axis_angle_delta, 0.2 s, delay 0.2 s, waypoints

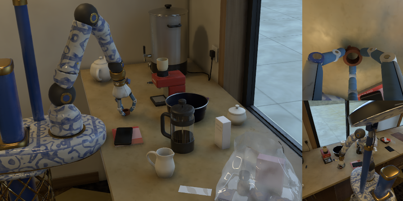R 352 210 31, 13 9 -99, 45 -89 -2, 38, tips 0 -26 146, 23 13 146, -24 14 146. Base. Camera 75 -1604 877, 20 89 -40, 97 -23 -4

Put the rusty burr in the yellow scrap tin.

position: -0.1 0.0 1.6; gripper: 2.4; thumb: 0.0 0.7 -0.3; index: -0.9 -0.4 -0.3; middle: 1.1 -0.6 -0.5
base: 0.1 0.0 0.0
